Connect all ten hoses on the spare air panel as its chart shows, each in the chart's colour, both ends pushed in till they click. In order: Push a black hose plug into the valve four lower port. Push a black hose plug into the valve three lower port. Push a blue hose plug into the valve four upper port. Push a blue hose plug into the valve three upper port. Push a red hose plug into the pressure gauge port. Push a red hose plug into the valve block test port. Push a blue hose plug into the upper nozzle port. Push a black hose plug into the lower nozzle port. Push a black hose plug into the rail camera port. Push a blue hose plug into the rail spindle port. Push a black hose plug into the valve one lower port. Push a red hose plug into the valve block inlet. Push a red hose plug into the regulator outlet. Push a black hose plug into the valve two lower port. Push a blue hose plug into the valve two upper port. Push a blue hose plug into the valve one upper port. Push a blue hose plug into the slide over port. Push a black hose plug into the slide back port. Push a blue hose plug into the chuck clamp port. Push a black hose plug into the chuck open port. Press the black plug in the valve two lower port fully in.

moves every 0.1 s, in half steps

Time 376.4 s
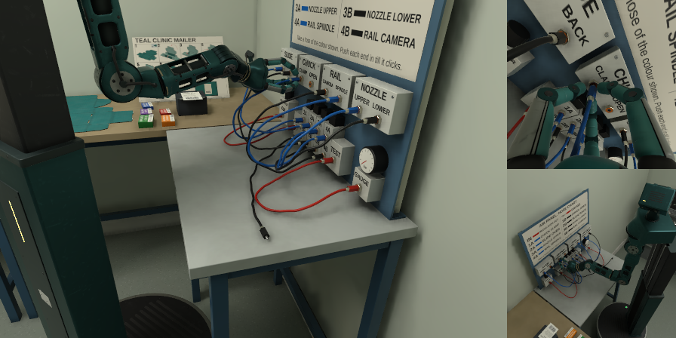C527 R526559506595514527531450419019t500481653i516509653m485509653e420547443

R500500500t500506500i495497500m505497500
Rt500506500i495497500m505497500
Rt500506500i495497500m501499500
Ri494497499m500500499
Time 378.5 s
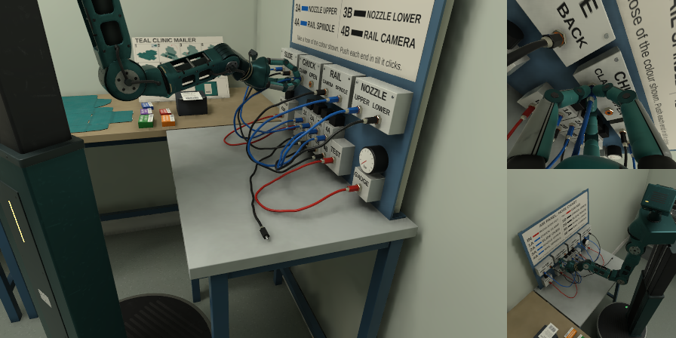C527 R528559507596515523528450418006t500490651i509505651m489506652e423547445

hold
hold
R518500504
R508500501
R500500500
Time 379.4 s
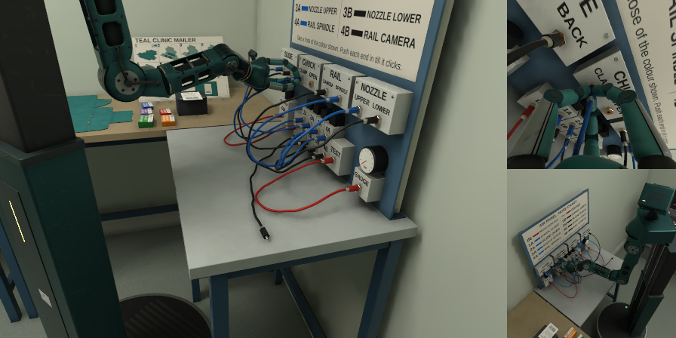C527 R527559507596515523527450418006t500489651i510506652m489506652e421547444

Rt500528480i466480468m536479468
Rt500523485i471483476m530483476
R497500500t500508496i489494494m511493494
R500500500t500499500i501500500m499500500
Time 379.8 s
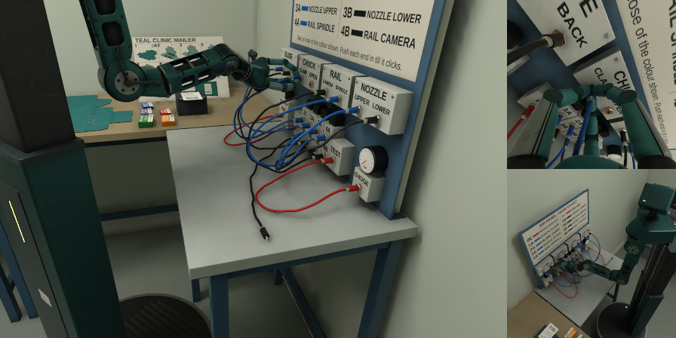C527 R527559507596515523527450418008t500488652i510506652m489507652e421547444

Rt500499500
Rt500499500i501501500m499501500
Rt500498499i501501499m499501499
R497498500t500495499i505503499m496502499
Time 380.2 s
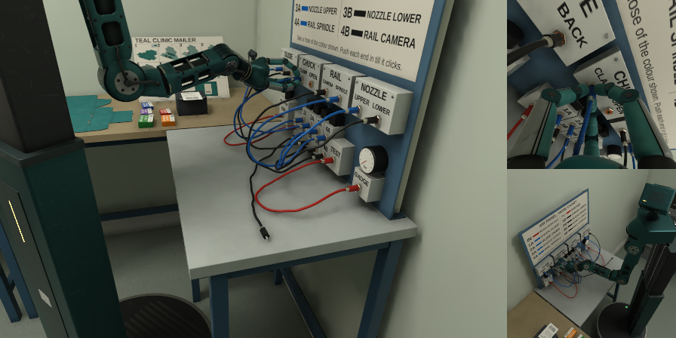C527 R527559507596515523527450418013t500486652i512507652m487508652e421547444

R482492493t500491500i509505500m492504500
R462484489t500493501i507504501m494504501
R444472485
R434458479501502502500
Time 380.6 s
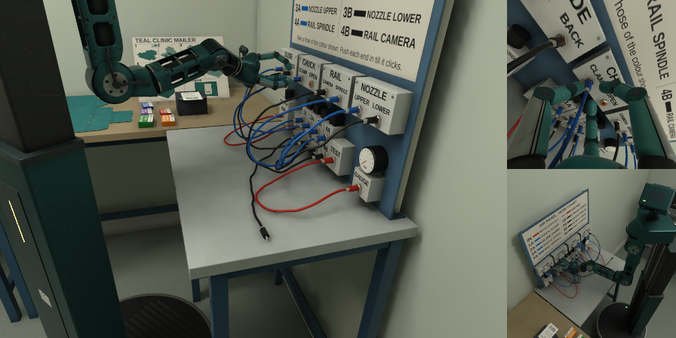C527 R519555505596515523527450418028t500478652i520511653m480511653e416547440

R435450466500510507500
R443452450500520513500i499499499m501499499
R465474426499528516500t500501500i499499500m501499500
R486500408500532517500
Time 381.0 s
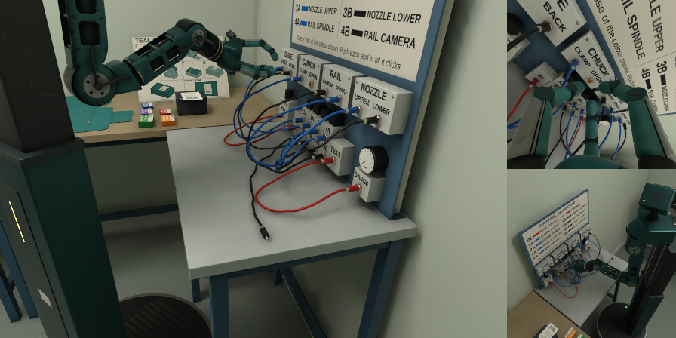C527 R509547492597524509520452414027t500478652i519511652m481511652e408547434

R496516398502532519500
R496520398502532519500
R493522398502532519500
R493520398503532518500
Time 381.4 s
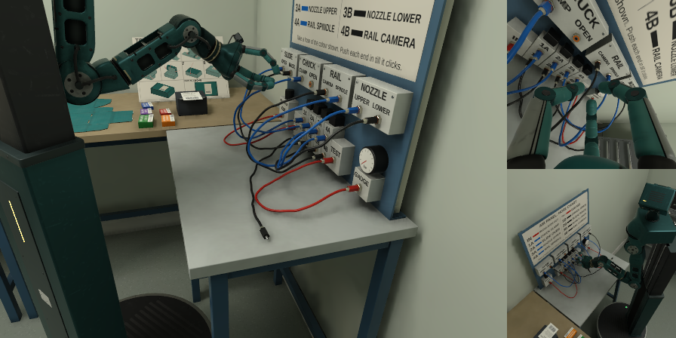C527 R507552470592537488507456411026t500479652i519511653m481511653e401546432

R492520399506532518500
R493520400506532515500
R493526400506532515500
R493528400506532515500
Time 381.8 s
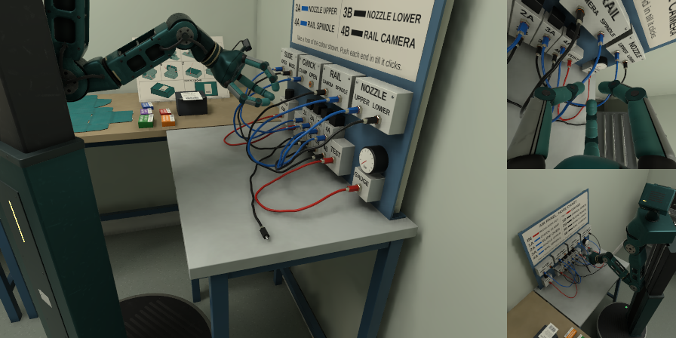C527 R505557449582549471491460409026t500479652i519511653m481511653e396545435

R494534402507534512500
R495540406506534511500
R494546409507534510500
R497550410507536510500
